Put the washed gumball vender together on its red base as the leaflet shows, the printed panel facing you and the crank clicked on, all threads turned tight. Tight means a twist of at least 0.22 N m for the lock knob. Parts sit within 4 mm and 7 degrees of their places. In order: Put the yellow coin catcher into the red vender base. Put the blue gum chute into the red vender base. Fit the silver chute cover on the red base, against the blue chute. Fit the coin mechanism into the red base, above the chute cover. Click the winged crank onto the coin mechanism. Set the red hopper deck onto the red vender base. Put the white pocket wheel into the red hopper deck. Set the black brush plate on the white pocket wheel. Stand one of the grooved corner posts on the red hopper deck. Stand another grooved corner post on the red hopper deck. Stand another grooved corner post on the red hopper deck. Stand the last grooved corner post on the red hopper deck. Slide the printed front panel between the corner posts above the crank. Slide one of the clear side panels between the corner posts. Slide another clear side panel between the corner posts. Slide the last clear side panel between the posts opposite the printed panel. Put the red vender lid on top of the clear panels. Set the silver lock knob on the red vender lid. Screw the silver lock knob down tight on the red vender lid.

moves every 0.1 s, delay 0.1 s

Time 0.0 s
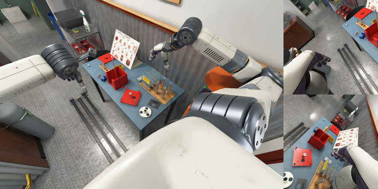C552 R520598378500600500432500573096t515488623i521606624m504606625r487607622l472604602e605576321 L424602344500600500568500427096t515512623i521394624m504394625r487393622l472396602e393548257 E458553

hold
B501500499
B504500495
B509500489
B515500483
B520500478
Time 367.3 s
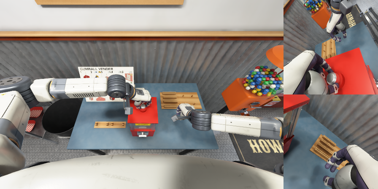C555 R556662323500600500499500600015t515532624i523562626m506562626r490540566l479539560e629581272 L500637325499600500403499475011t516472624i515435625m506457570r490460562l479461556e396579304 E500556

L499500501500542500500t500486496i502515495m500500497r500500497l500500498
L500500501500543500500t500488497i503514496m500500497l500500498
L499500501499548500500t499490497i502512497m500500497r500499497l500499498
L499500501499554500500m500500497l500499498
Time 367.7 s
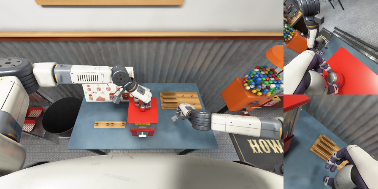C555 R555662323499600500499500600015t515532624i523562626m506562626r490540566l479539560e629581273 L500636325499600501405499530012t516472624i515435625m506457566r490460559l479460554e401567312 E500556

L500500501499558500500t498491498i501512497m500499498l500499498e544508517
L500499500499558500500t498492498i501512497m500499498r499499499
L500499500499558500500t498493498i502511497m500499499l500499499
L500500501500559500500i502510497m500499499r500499499e553497514
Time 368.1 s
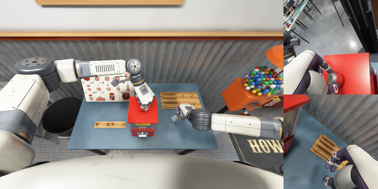C555 R556662323500600500499500600015t515532624i523562626m506562626r490540566l479539560e629581273 L500636325500600500450500586012t515472624i515434625m506456563r490459557l478459552e416571317 E500556

L501500501500559501500t499493499r500498499
L501499501500559501500t499492498e551490509
L501499500500559501500t499488497i502515496
L501499500500556501500t499491498i501511498e537488503
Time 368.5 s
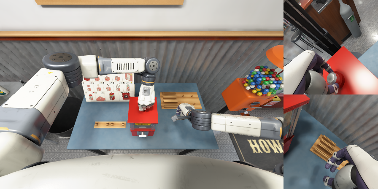C555 R556662323500600500499500600015t515532624i523562626m506562626r490540566l479539560e629581273 L500636325501600500515500599013t515472624i515434625m506455563r490457556l478458551e434569322 E500556

L501499500500547501500t500498499i501503499
L501499500500534501500t500502500i500498500r500501500
L500499500501519501500t499504500i500497500
Lt499504500i500496500
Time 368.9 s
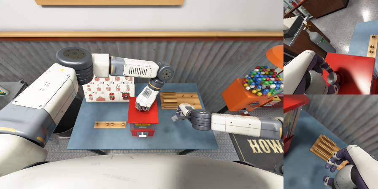C555 R555662323500600500499500600015t515532624i523562626m506562626r490540566l479539560e629581273 L500636325501600500572500569015t516474624i515432625m506455563r490458556l478458551e445566323 E500556

hold
L500501500t500502500m500501503r500501502l500501501
Lm500501506r500503503l501503503
Lt500501500r500501506l501502505
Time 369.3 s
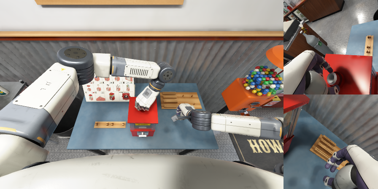C555 R556662323500600500499500600015t515532624i523562626m506562626r490540566l479539560e629581273 L500636325500600500574500567020t515477624i515429625m506455563r490458556l478459551e447565323 E500556

L500500500500499500500i500499500m500500506l500501503
L500500500500493500500m500500506r500501503l500500502
L500500500500487500500r500500502l500500502
L500500500499485500500r500499503
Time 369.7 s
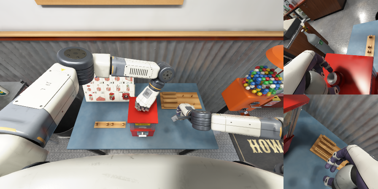C555 R555662323499600500499500600015t515532624i523562626m506562626r490540566l479539560e629581273 L500636325500600501573500569021t515478624i515428625m506456571r490460562l478461556e446566323 E500556

L500500500499484500500m500500501r500499503e493501500
L500500500500470500500r500500502l501500502
L500500500501455500500
L499500500500445499500l500500502e459509496
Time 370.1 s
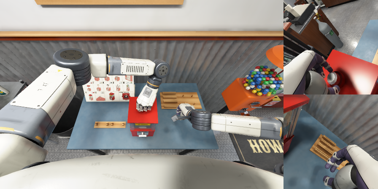C555 R555662323499600500499500600015t515532624i523562626m506562626r490540566l479539560e629581273 L500636325499600500545500589021t515478624i515428625m506456574r490460566l479461558e443567323 E500556

L499500500500442499500l500500501
L499500501500442499500e451504492
L500500500500442500500
L500500500500442499500
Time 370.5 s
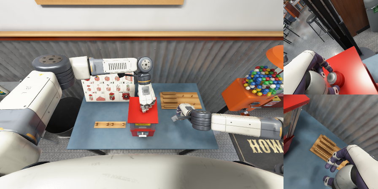C555 R556662323500600500499500600015t515532624i523562626m506562626r490540566l479539560e629581272 L500637325499600501472499596021t515478624i515428625m506456574r490460566l479461559e427570320 E500556

L500500499500442499500e448500483
L499500499500442499500
L500499499500444499500
L500499500500449499500e470485488
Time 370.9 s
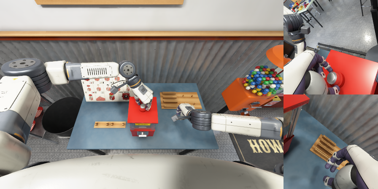C555 R556662323499600500499500600015t515532624i523562626m506562626r490540566l479539560e629581273 L500636325499600500419499558021t515478624i515428625m506456574r490460566l479461559e409570315 E500556

L500499500501455499500
L501500499501459500500e482499490
L501500498500460500500e485527484
L501500498500458499500e488551477
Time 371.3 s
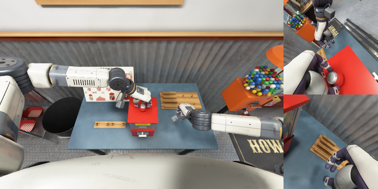C555 R555662323499600500499500600015t515532624i523562626m506562626r490540566l479539560e629581273 L500636325499600500400499493021t515478624i515428625m506456574r490460566l479461559e399566311 E500556

L500500500500455499500e496561474
L499500501501448500500
L500500501501449500500t500496500i500505500
L501499501501457500500
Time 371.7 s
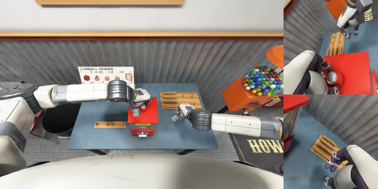C555 R556662323500600500499500600015t515532624i523562626m506562626r490540566l479539560e629581273 L500636325500600499423500436021t515478624i515428625m506456574r490460566l479461559e397586302 E500556

Li500505500
L501501500500502501500t500497500i500504500
L500501500500525501500i500504499
L498501500500542501500t501491498i501509497m500500498r500500498l500500498
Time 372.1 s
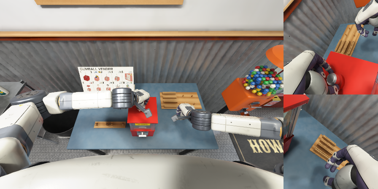C555 R555662323499600500499500600015t515532624i523562626m506562626r490540566l479539560e628581273 L500636325500600500438500422014t515474624i515434626m506456574r490460566l479461559e401593301 E500556

L499501500500550500500t501485496i502515495m500500497r500500497l501500497e484462510
L500500500500550500500i502516495m500500497e493449519
L500500500499547500500t500486496i503517495m500500497r500500497l501499497e503441525
L499499501499544500500m500500497r500500497e512448524
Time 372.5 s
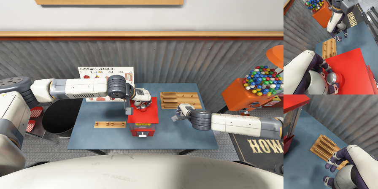C555 R556662323500600500499500600015t515532624i523562626m506562626r490540566l479539560e629581273 L500637325499600500404499473012t516472624i515434625m506456571r490460563l479461557e396580304 E500556

L499500501499542500500m500500497l500500498
L500499501500542499500m500500497r500500497l500500498
L500499500499548499500
L500500500499554499500m500500497r500499497l500499498e535509515
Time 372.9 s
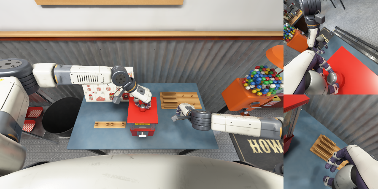C555 R555662323500600500499500600015t515532624i523562626m506562626r490540566l479539560e629581273 L500636325499600501404499528012t516472624i516434625m507456567r491460559l479460554e401568312 E500556

L500500501499557500500
L500499501500558500500
L500499500500558500500m500499498r499499499l500499499e551500516
L500499500500558501500
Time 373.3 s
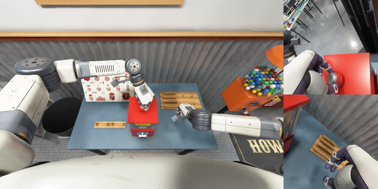C555 R555662323500600500499500600015t515532624i523562626m506562626r490540566l479539560e629581273 L500637325500600501449500586012t516472624i516434625m507456564r491459557l479459552e415571317 E500556

L500499500500559501500
L501499500500558501500t500486496r500499499e551492509
L501499500500558501500
L500499500500556501500t500489497i501512496
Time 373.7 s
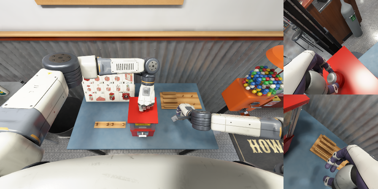C555 R556662323500600500499500600015t515532624i523562626m506562626r490540566l479539560e629581273 L500637325501600500513500599012t516472624i516434625m507455563r490458557l478459551e434570322 E500556

L500499500500547501500t500496499i500504499e529489502
L500499500500535501500t500501500i500499500r500501500
L500499500501520501500t500503500i501497500
Lt500503500i501497500
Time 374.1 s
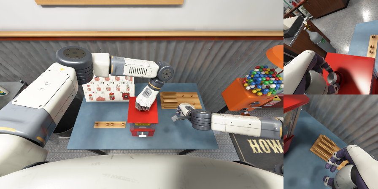C555 R555662323500600500499500600015t515532624i523562626m506562626r490540566l479539560e629581273 L500636325500600500569500572014t516473624i515433625m507455563r490458556l478459551e446565323 E500556

Lt499502500
L500500500500500500500t500502500m500500501r500500501l500500501
Lt499502500i499499500m500501505r500501502l500500503
L501500500500496500500i499499500m500502507r500501505l500501503
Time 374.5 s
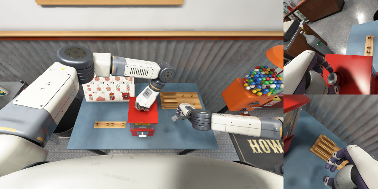C555 R556662323500600500499500600015t515532624i523562626m506562626r490540566l479539560e629581273 L500636325500600500574500567019t516476624i516430625m507455564r490459557l478459552e447565323 E500556

L500500500500490500500t499502500i499499500m500501507l501502505
L500500500500486500500m500500506
L499500500500487500500r500500502l500500503
L500501500500479500500i500499500r500500502l500500502
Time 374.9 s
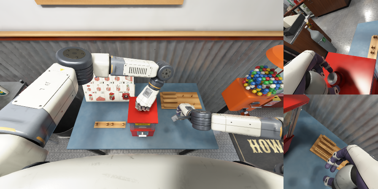C555 R555662323499600500499500600015t515532624i523562626m506562626r490540566l479539560e629581273 L500636325500600500565500576020t515478624i515429625m507457572r490460562l479461557e445566323 E500556

L500500500500463499500m500500501r500500502l500500502e478506499
L500500500500449500500r500500502
L499500501500444500500r500500502e457507495
L499501500500442500500r500500502
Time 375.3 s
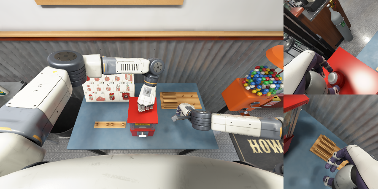C555 R555662323499600500499500600015t515532624i523562626m506562626r490540566l479539560e629581273 L500636325499600500521500598021t515478624i515428625m507457574r490460564l478460559e438568322 E500556

L499500500500442499500e448505490
L499500499500442499500
L500499500500442499500e448499485
L500500500500442499500
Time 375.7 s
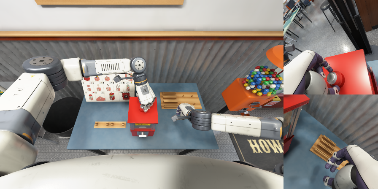C555 R556662323499600500499500600015t515532624i523562626m506562626r490540566l479539560e629581272 L500636325499600500447499585021t515478624i515428625m507457574r490460566l478460559e420571319 E500556

L500500500501443499500
L500500499500446499500e462487485
L500499499500452499500
L500499499500458499500e481487492
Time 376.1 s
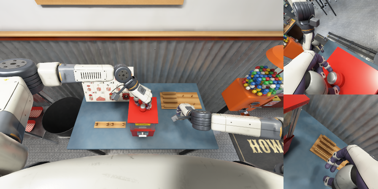C555 R556662323499600500499500600015t515532624i523562626m506562626r490540566l479539560e629581273 L500637325499600500404499527021t515478624i515428625m507457574r490460566l478460559e404568313 E500556

L501500499500460500500e485509489
L501500498500459500500e486535482
L501500499500457500500e490558475
L500500501501452500500e500562475
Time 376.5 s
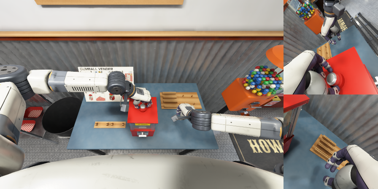C555 R555662323499600500499500600015t515532624i523562626m506562626r490540566l479539560e629581273 L500637325499600499403499474021t515478624i515428625m507457574r490460566l478460559e397571308 E500556

L499500501501448500500t500496500i499504500
L500500501501452500500
L501499501501464500500i500504500
L501500501501487501500t500497500i500504500
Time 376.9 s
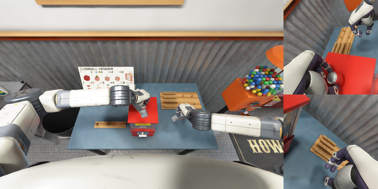C555 R556662323500600500499500600015t515532624i523562626m506562626r490540566l479539560e629581273 L500636325501600500437500423016t515475624i515431625m507457574r490460566l478460559e399591301 E500556

L500501500500511501500
L499501501500533501500t500497499i500504499
L499501500500547501500t501491498i502509498m500500498r500499498l501500498
L499500500500551500500t501485496i503515495m500500497r500500497e488457514
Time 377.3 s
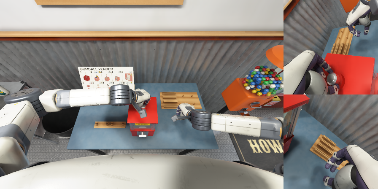C555 R555662323499600500499500600015t515532624i523562626m506562626r490540566l479539560e629581273 L500637325500600500429500430014t515474624i515433625m507457574r490460566l478460559e399590301 E500556

L500500500499549499500i502516495m500500497l501500497e497442523
L500500500499545499500t500486496i502517495m500500497r500500497e508437527
L499499501500542500500m500500497r500500497l500500498
L499499501500542500500m500500497r500500497l500500498
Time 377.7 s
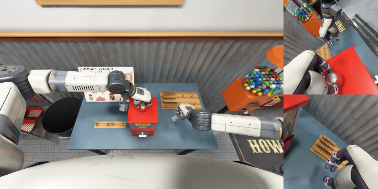C555 R556662323500600500499500600015t515532624i523562626m506562626r490540566l479539560e629581272 L500637325499600500400499493012t516472624i515434625m507456570r490460562l479460556e397571308 E500556

L500499501499545500500m500500497r500500497l500500498
L500499501499551499500
L500499501499555499500m500500497r500499497l500499498e537510515
L500499501499558500500
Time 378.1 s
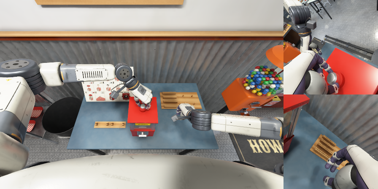C555 R556662323500600500499500600015t515532624i523562626m506562626r490540566l479539560e629581273 L500637325500600501414499551012t516472623i515434625m507456566r491460559l479460554e405569313 E500556

L501499500500558500500e550499518
L501499500500559500500m500499498r499499499l500499498
L500499500500560500500
L500499500499559501500e552493510
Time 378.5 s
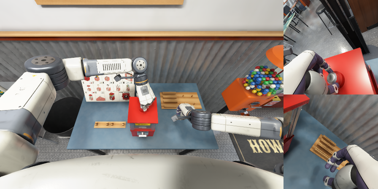C555 R556662323500600500499500600015t515532624i523562626m506562626r490540566l479539560e629581273 L500637325501600501473499596012t516472624i515434625m507456564r490459557l478459551e422570319 E500556

L501499500499558501500t499486496r500498499
L501499500500558501500e543488505
L501499500500554500500t500492499i502509498r500499500
L500499500500543501500t500499500i500501500r500501500
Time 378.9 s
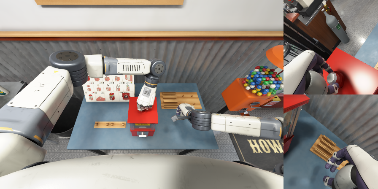C555 R555662323500600500499500600015t515532624i523562626m506562626r490540566l479539560e629581273 L500637325501600500547499588012t516472624i515434625m507455563r490457556l478458551e439568322 E500556

L500499500500525501500t500502500i500498500
L500499500500501501500t500504500i500496500r500501500
L500499500500478500500e490502500
L500500500500459500500t500501500
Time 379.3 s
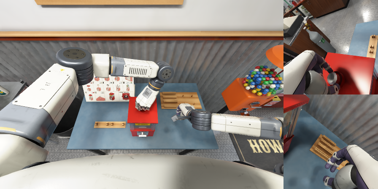C555 R555662323499600500499500600015t515532624i523562626m506562626r490540566l479539560e629581273 L500636325500600500566500575017t516475624i515431625m507455563r490458556l478458551e445566323 E500556

L499500500500449500500t499501500i500499500m500501505r500502503l500500503e468507498
L499501500500445500500t499502500i500499500m500501506r500501506l500501503
L500500500500445499500m499500506r500501506l501502506e456507494
L500500500500444499500m499500506r500500503l500501503
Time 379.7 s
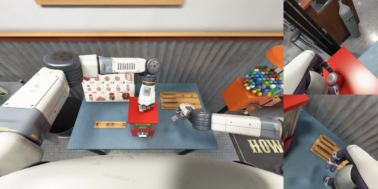C555 R556662323499600500499500600015t515532624i523562626m506562626r490540566l479539560e629581272 L500636325499600501506499600019t515477624i515429625m507457568r490460560l478459553e435569322 E500556

L500500500500444499500m500500505r500500502e451504489
L500500499500444499500m500500502r500500502l500500502
L500500499500444499500m500500502e451498484
L499499499500444499500r500500502
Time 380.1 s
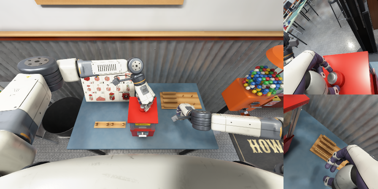C555 R556662323499600500499500600015t515532624i523562626m506562626r490540566l479539560e629581273 L500636325499600500438499578021t515478624i515428625m506457573r490460564l478460557e417570318 E500556

L499499499500446499500r500500502l500500502
L500499499500452499500e469486488
L501500500500457499500
L501500499500460500500l501501501e484496492
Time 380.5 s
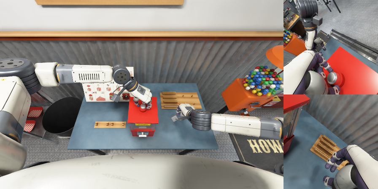C555 R556662323499600500499500600015t515532624i523562626m506562626r490540566l479539560e629581273 L500637325499600500404499528020t515478624i515428625m506457574r490460566l478460559e403568312 E500556

L501500499500461500500e483522485
L501500498500460499500e485545478
L500500500501455499500e494560474
L499500501501449500500
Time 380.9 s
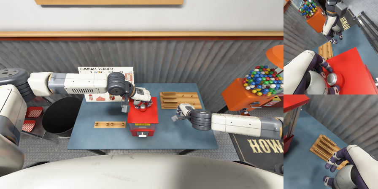C555 R555662323499600500499500600015t515532624i523562626m506562626r490540566l479539560e629581272 L500636325500600499403499477020t515478624i515428625m506457574r490460566l479461560e396573307 E500556

L500500501501444501500
L501500501500444500500
L502500501501452500500
L501500501501462501500
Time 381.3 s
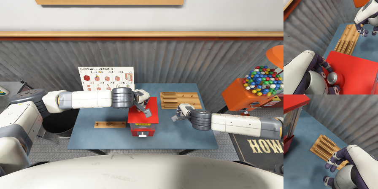C555 R556662323500600500499500600015t515532624i523562626m506562626r490540566l479539560e629581273 L500636325501600499447500415020t515478624i515428625m506457574r490460566l479461560e401592301 E500556

L500500500500477501500
hold
L499501499500498501500
hold
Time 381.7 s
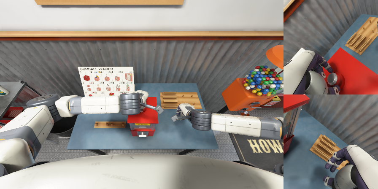C555 R555662323499600500499500600015t515532624i523562626m506562626r490540566l479539560e629581273 L500636325501600500472500404020t515478624i515428625m506457574r490460566l479461560e409599301 E500556

hold
Lt500496500i500505500
hold
Li500505500
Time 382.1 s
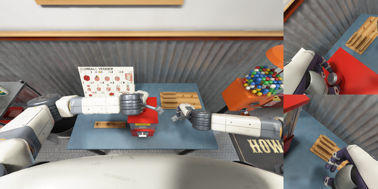C555 R555662323499600500499500600015t515532624i523562626m506562626r490540566l479539560e629581273 L500636325500600500472500404017t515476624i515430625m506457574r490460566l479461560e409599301 E500556

Lt500497500i500505500
Lt500499500i500503499
Lt501486496i502516495m500500498r500500498l500499498
Lt502473491i504527489m500500497r500500497l500500497
Lt503467487i505532486m500500497l501500497
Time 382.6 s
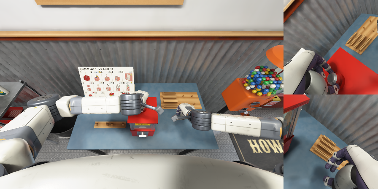C555 R555662323499600500499500600015t515532624i523562626m506562626r490540566l479539560e629581273 L500636325500600500472500404013t515473624i515434625m506457573r490460565l479461559e410599301 E500556

L499500500500505500500m500500497r500500497l501500497
L499500500500517500500t504467487i506532486m500500497r500500497
L500500500500530500500t504468487m500500497r500500497l500500498
L500500500500536500500m500500497r500500497l500500498
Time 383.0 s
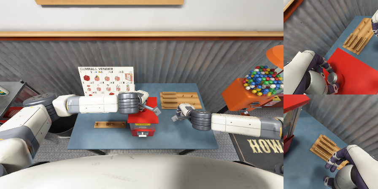C555 R556662323499600500499500600015t515532624i523562626m506562626r490540566l479539560e629581273 L500636325500600500460500409011t516472624i516435625m506457569r490460561l479461555e407598301 E500556

L500500500500537500500e475473502
L500500500500537500500m500500497r500499497l500499498
L500500500499537500500
L500500500499537499500
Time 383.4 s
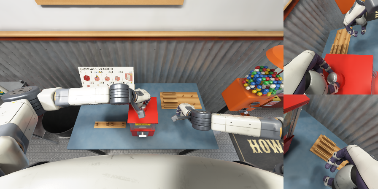C555 R556662323500600500499500600015t515532624i523562626m506562626r490540566l479539560e629581273 L500636325499600501421500438011t517471624i515435625m506457566r491460558l479460553e399588302 E500556

L500500500499537499500t501469487i506533485m500499498r499499499l500499499
L500500500500537499500
L500500500500536500500
L500500500500537500500t500469487m500499499r500499499l500499499
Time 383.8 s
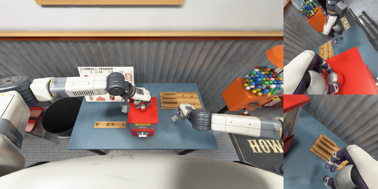C555 R556662323500600500499500600015t515532624i523562626m506562626r490540566l479539560e629581273 L500636325500600500402500482011t518471624i515435625m506456563r490459557l478459552e396579304 E500556

L500500500500537500500
L500499500500537500500
L500499499499538500500
L500500499499538500500
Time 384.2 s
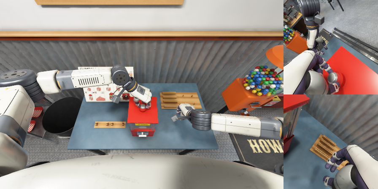C555 R555662323500600500499500600015t515532624i523562626m506562626r490540566l479539560e629581273 L500636325500600500403500524011t519471624i515435625m506455563r490458556l478458551e401576309 E500556

L500499499500535500500
L500499499500526500500t496469487r500499499
L499499499500518500500
L499499499500514500500
